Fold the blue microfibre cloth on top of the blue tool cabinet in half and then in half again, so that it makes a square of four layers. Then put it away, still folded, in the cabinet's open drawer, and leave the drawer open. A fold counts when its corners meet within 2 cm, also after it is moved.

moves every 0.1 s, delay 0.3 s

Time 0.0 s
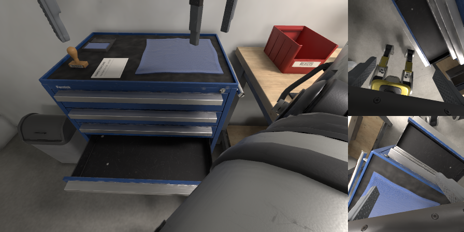C548 R523536346500600500427500432110e586498316 L454520289500600500573500568110e419478227

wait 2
R500500502500503501500
R501500506501507502500
R502501510502511503500
R503501513502515505500
R504501516502519506500
R505501520502523507500e506507498
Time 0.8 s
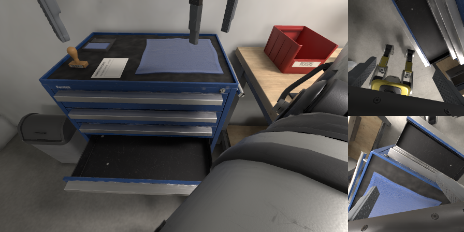C548 R523536348498600501422499437110e587499316 L454520289500600500573500568110e419478227

R506502524502527508500e507508497
R507502527502530510500e508511498
R509504529501533511500
R510505532500536512500
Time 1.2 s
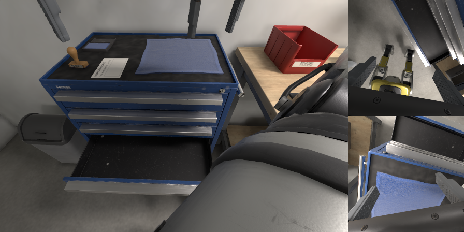C548 R525537356490599506407492463110e590503316 L454520289500600500573500568110e419478227

R511507535499538513500
R512508536499539514500
R513510537498541515500e505519502
R513512537496542516500e503520504
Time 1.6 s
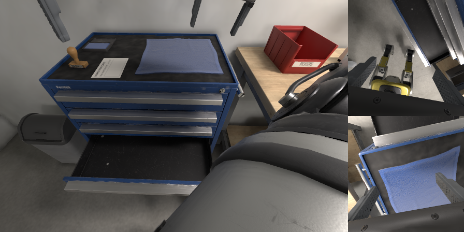C548 R529539369478596515404476513110e593510316 L454520289500600500573500568110e419478227

R513514538495542516500e501520505
R512515538495542517500e500520505
R511516537495541517500e498521507
R509516537495540517500e496518508
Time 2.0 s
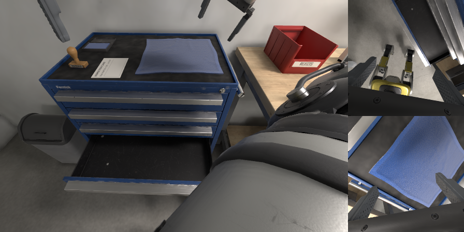C548 R535544385469591527437459566110e595518318 L454520289500600500573500568110e419478227

R507517536494539518500e495515508
R505517534494538518500e493515509
R503516532495536517500
R501515531496534517500
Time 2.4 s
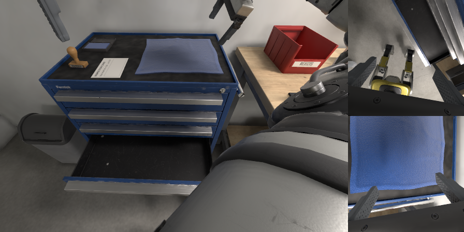C548 R539551401466585540497457590110e593526321 L454520289500600500573500568110e419478227

R500513530497532516500e490509509 Le500500501
R498511528497530516500e489507509
R497507528498529516500e489506510
R496507524498526515500e489505509
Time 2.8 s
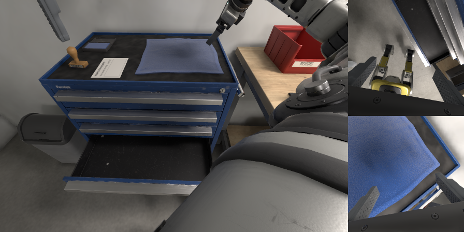C548 R540558415468580550553471580110e588532325 L454520289500600500573500568110e419478227

R496503521499523514500e489503509
R495501519500520512500e490501508
R495500518501517511500e490500507
R495499516501515510500e491500506
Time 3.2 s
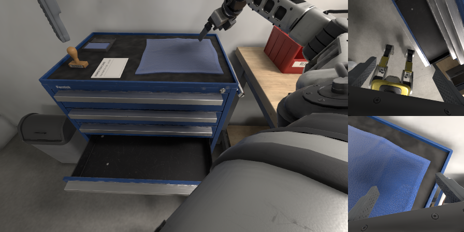C548 R539561426473575560584489552110e583534329 L454520289500600500573500568110e419478227

R496499513501512508500e492500505
R496497510501510507500e494499504
R498497508501508506500
R498498506501505504500
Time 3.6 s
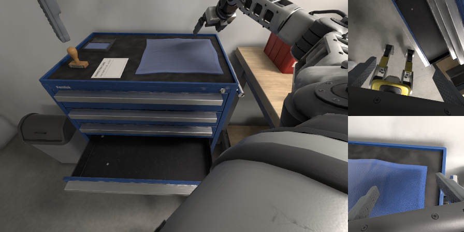C548 R537561433477571567595503530110e579535332 L454520289500600500573500568110e418478228

R499499503501503502500
hold
R500500500
hold
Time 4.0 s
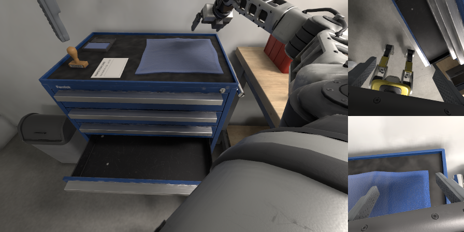C548 R536560436478568570597510521110e577534333 L454520289500600500573500568110e419478228

hold
R509507511500500500462
R517514521500500500460
R519518524500499500460
R517519522500499500464
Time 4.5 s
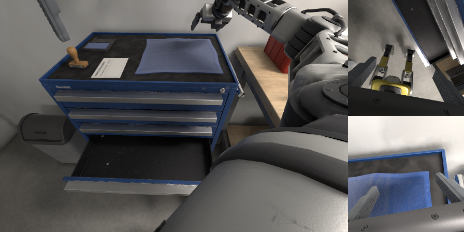C548 R536560437479568570597510520110e576535334 L454520289500600500573500568110e419478228

R513519516
R507518510
R503511504
R501503501
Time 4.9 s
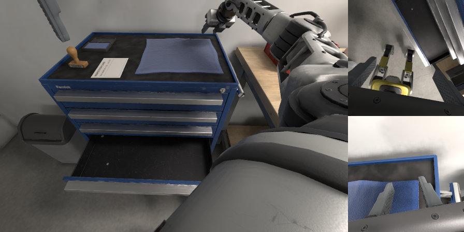C548 R543568447478568570597511521036e568537338 L454520289500600500573500568110e419478228

R501500500
hold
hold
R499502498
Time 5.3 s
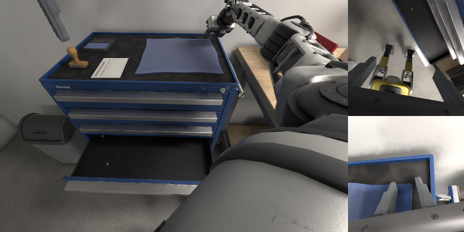C548 R545571448478568570597510521036e566538338 L454520289500600500573500568110e419478228

R499504497
R500504498
R500503499
R499504499
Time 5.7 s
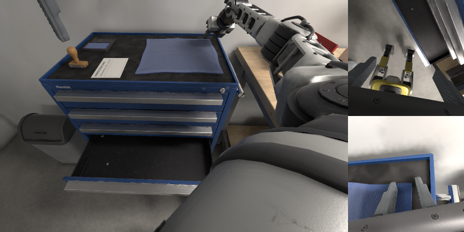C548 R544572448478568570597510520036e567538338 L454520289500600500573500568110e419478228

R500504500
R500504500
R500503500
hold
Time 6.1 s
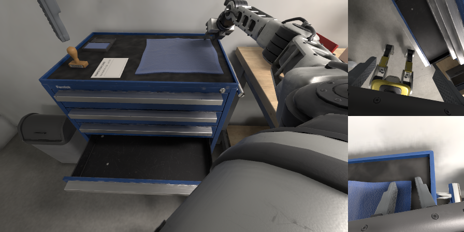C548 R545574447478568570597510520036e568539338 L454520289500600500573500568110e419478228

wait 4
R498503500499500500489
R496503499
R492502499500500500488
R491502499
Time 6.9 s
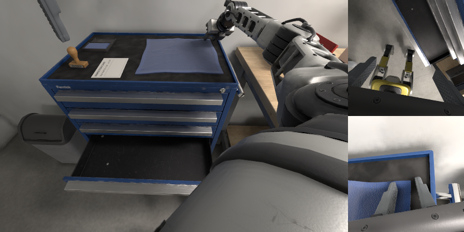C548 R545574448478567571597510520036e568539338 L454520289500600500573500568110e419478228

R493502499499500500493
R492503498499500500493
R493503498
hold
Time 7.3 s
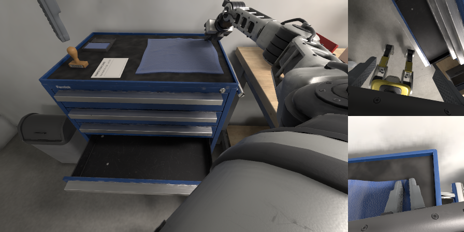C548 R542574447478567571597510520005e568539338 L454520289500600500573500568110e419478228

hold
hold
R500493500497499499500
R499482498496498499500
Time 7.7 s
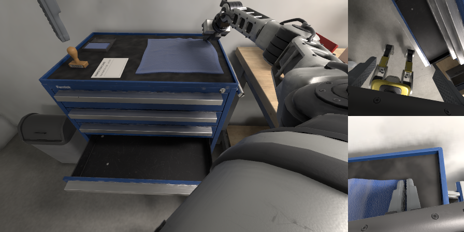C548 R540574447478567571597510520005e568539338 L454520289500600500573500568110e419478228

R498472495498493498500
R498468491499487497500
R497468488500483496500
R496470485501482496500
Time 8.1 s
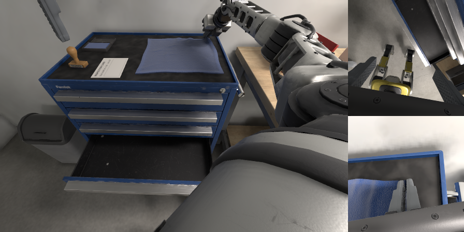C548 R540567445476570567596509525005e567536338 L454520289500600500573500568110e419478228

R496475484501481496500
R497480484502481497500
R496484484502481497500
R496485484502481496500
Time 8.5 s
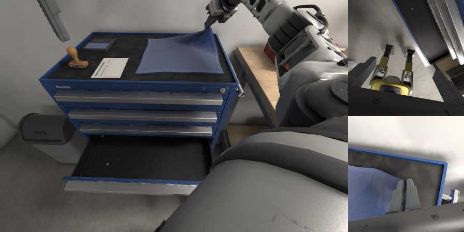C548 R538555439464572560587504549005e569532337 L454520289500600500573500568110e419478228

R497486483503481496500
R497488482503481497500
R498490481502482497500
R498491481502482497500
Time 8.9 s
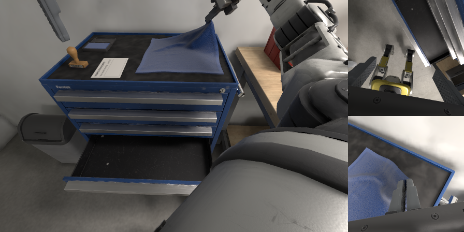C548 R536548432452572550570497572005e571531337 L454520289500600500573500568110e419478228

R498492480503481498500
R499494479504481498500
R500496478504481498500
R500497478503481498500
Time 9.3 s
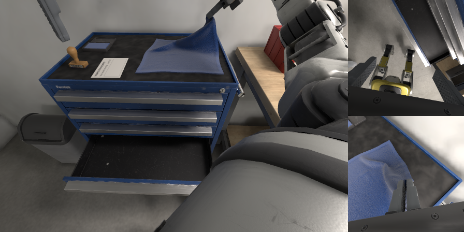C548 R536544424442572538547491588005e573530336 L454520289500600500573500568110e419478228

R500498478503481498500
R500499478504482499500
R501501478504482499500
R502503478503481499500
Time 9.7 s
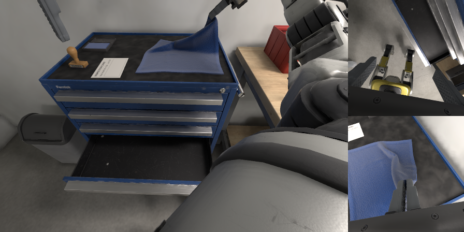C548 R536542416436572527524486596005e575530334 L454520289500600500573500568110e419478228

R502505477503481500500
R503507477504481500500
R505509477504481500500
R504510478504481501500
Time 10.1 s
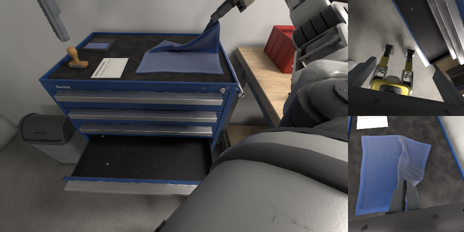C548 R536543405431572511493479598005e579531332 L454520289500600500573500568110e419478228

R504510478504481501500
R504509479504483500500
R503505487502489500500
hold
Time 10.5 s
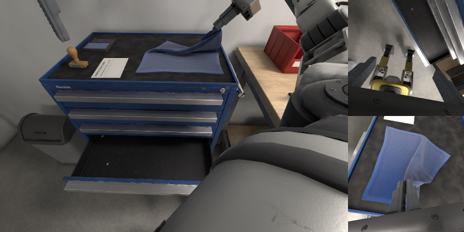C548 R538547395430571495467473590005e583531330 L454520289500600500573500568110e419478228

hold
hold
R500500500
R500501499
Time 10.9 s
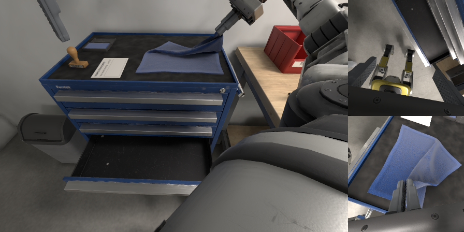C548 R539549392430571490458471586005e584532329 L454520289500600500573500568110e419478228

R503508491501495500500
R507516482503490501500
R509521477503488501500
R508522477503487501500
R505521483502491501500
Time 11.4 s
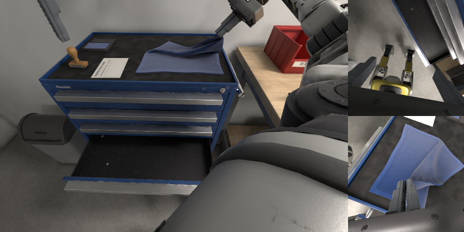C548 R540552388431571486452469582005e587531326 L454520289500600500573500568110e419478228

R504519488501495501500
R503518491
R501518493
R500518494
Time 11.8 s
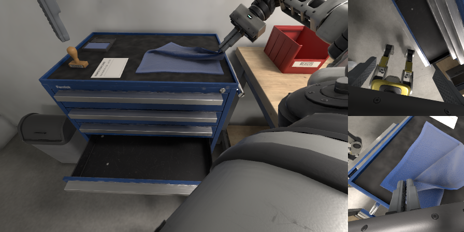C548 R542561380432570479442466574005e593529321 L454520289500600500573500568110e419478228

R501517494
R501512496
hold
hold
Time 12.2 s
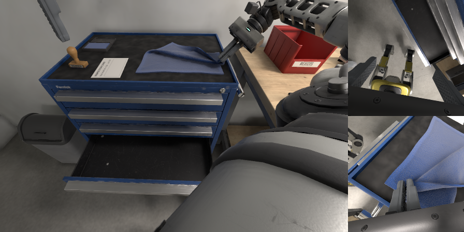C548 R543569377432570479442466574005e595527318 L454520289500600500573500568110e419478228

hold
R500500500500500500513
hold
hold
hold
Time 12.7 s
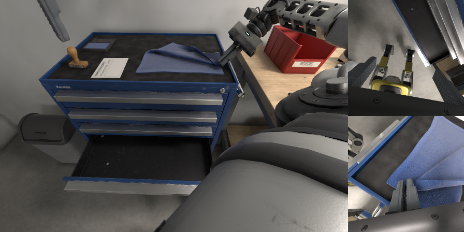C548 R543570377432570479442466574006e595527318 L454520289500600500573500568110e419478228

R500499500500500500512
R500497500
R503491501500500500504
R510482502
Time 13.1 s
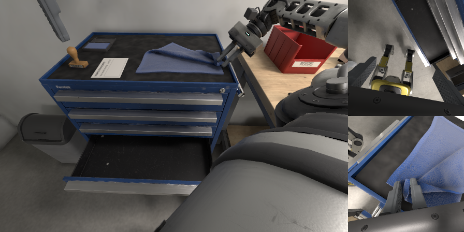C548 R543570377432570479442466574029e595527318 L454520289500600500573500568110e419478228

R510477505499503500500
R502479511497508500500
R491483516495513499500
R482488521494516499500
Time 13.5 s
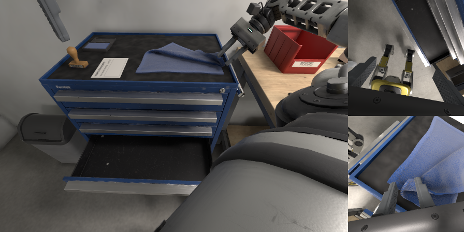C548 R546565378432570480442466574034e595527318 L454520289500600500573500568110e419478228

R475491523494517499500
R472493525494518499500
R472495526494518500500
R474496526494518501500
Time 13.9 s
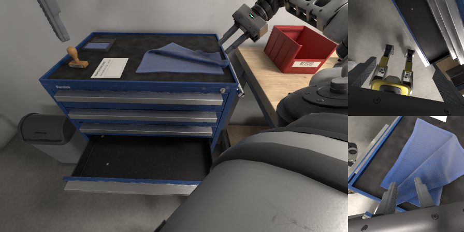C548 R541558385429570488458472586034e592530322 L454520289500600500573500568110e419478228

R477497526493519501500
R480497527494519502500
R481499527494518502500e487501510
R481500527494518503500e486500509
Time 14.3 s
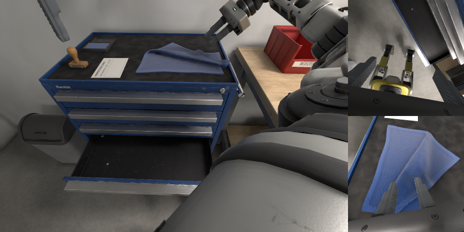C548 R529556396428569500483481597034e585533328 L454520289500600500573500568110e419478228

R482501527494518503500e484503510
R483504527494518502500
R482505527495518502500
R482507527495518503500
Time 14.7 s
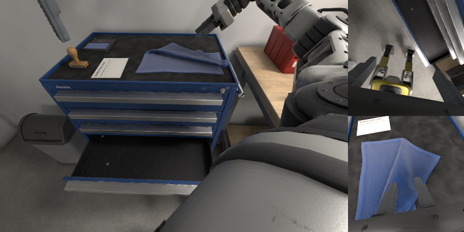C548 R521556408427567514510491599034e578534333 L454520289500600500573500568110e419478228

R482509528496518504500
R481512529496519504500
R480515529496519505500
R481518528496518505500
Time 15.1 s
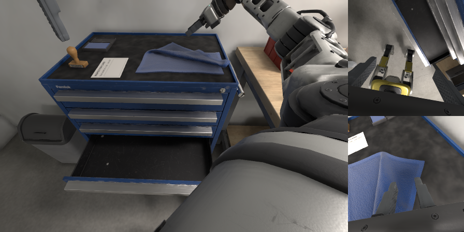C548 R513558420430566527536500593034e570536337 L454520289500600500573500568110e419478228

R484520524497516504500
R488519519498512503500
R492518513498508502500
R494517508
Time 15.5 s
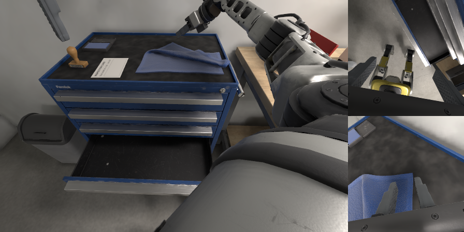C548 R505565432435564541560509580034e560538340 L454520289500600500573500568110e419478228

R497513504
R499506502
hold
hold
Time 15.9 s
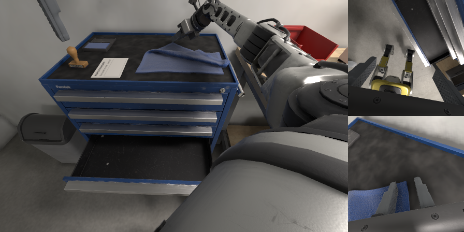C548 R501572437438563546567513573034e554541342 L454520289500600500573500568110e419478228

hold
R499501498
R497503495
R496504494
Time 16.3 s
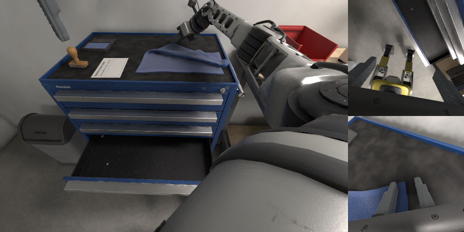C548 R501573437438563546567512573034e553541342 L454520289500600500573500568110e419478228

R497503497
R498503498500500500500
R499504499
R498504498499500500490
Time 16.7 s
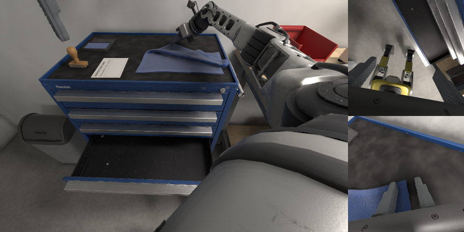C548 R500574436438563547567512573034e556542341 L454520289500600500573500568110e418478228

R497504497
R494503495499499500489
R493503494
R495503495499500500493
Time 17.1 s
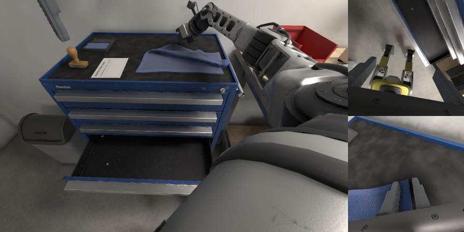C548 R500574435438562548568512573025e557542341 L454520289500600500573500568110e418478228

R495503494499500500493
R496504495
hold
hold
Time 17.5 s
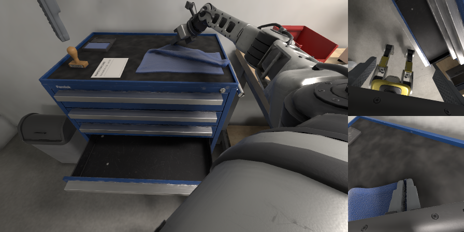C548 R498574433437562547567512573005e558542340 L454520289500600500573500568110e419478228

hold
R500494498
R499483495499499498500
R498473490500494496495
R497469483501489493500
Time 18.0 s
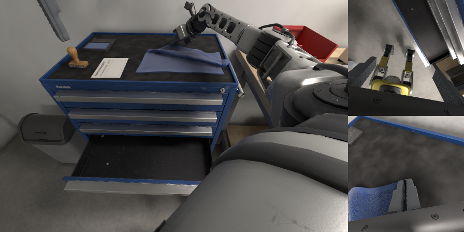C548 R497574432437562547567512573005e560542340 L454520289500600500573500568110e419478228

R495470478502486491500
R493473474503485491500
R492478471503484491500
R492482470504484491500
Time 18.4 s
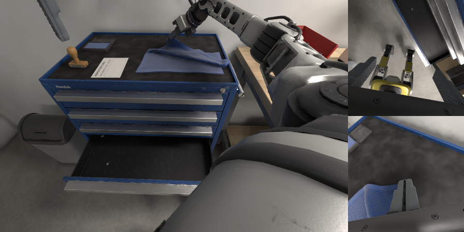C548 R496562427438567541560507580002e561537340 L454520289500600500573500568110e419478228

R491485469504484491500
R491488468504484491500
R490492466505484492500
R489496466506484492500
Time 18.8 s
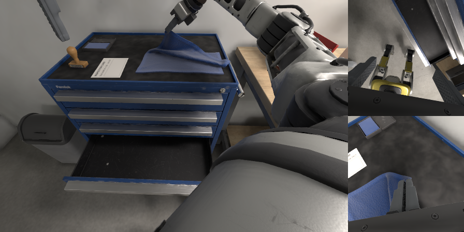C548 R493553414439573530540495592002e564533339 L454520289500600500573500568110e419478228

R489499465506484492500
R488501465507484492500
R487504465507485493500
R487508465506486495500
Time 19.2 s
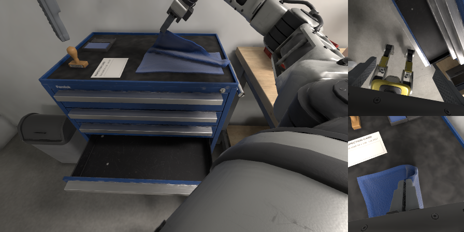C548 R488550400443579523516484597002e567532338 L454520289500600500573500568110e419478228

R487511466506487495500
R487511468506488496500
R491507480504493497500
R497503493
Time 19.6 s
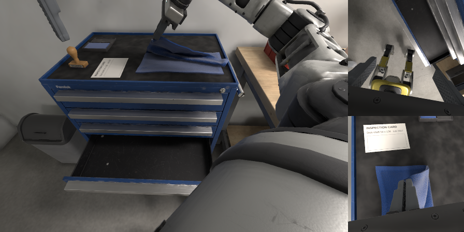C548 R483553384446582519493473596002e570533337 L454520289500600500573500568110e419478228

hold
hold
hold
hold
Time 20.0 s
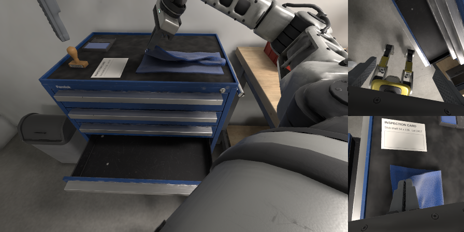C548 R480555377448583519484469594002e570533337 L454520289500600500573500568110e419478228

hold
R494507492500499500500
R488514484
R484518484500499500500
